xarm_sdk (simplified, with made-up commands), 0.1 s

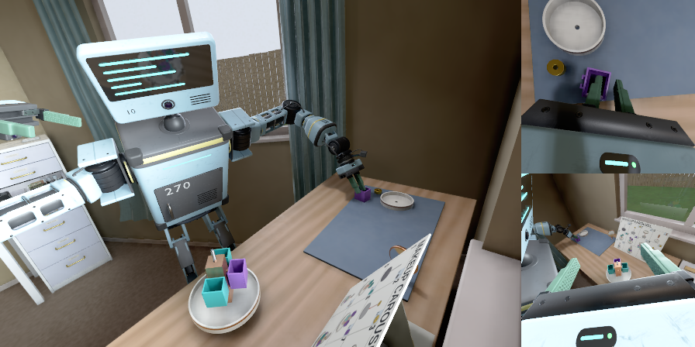R 342 -266 546, 48 81 -34, 87 -49 6, 110. L 392 622 65, 54 1 -84, 2 -100 0, 22. Base. Camera 965 -141 589, -81 42 -40, 51 85 -14
right.set_servo_cartesian([342.1, -265.7, 546.5, 169.5, -69.7, 70.6])
right.set_gripper_position(850)
left.set_servo_cartesian([391.6, 621.6, 65.5, 179.9, -32.8, 1.3])
left.set_gripper_position(170)
base.move(0.0, 0.0, 0.0)

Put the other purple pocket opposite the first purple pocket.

right.set_servo_cartesian([342.0, -265.8, 546.5, 169.4, -69.7, 70.6])
left.set_servo_cartesian([391.6, 621.6, 56.5, 179.9, -32.8, 1.3])
base.move(-0.2, 0.0, 0.0)
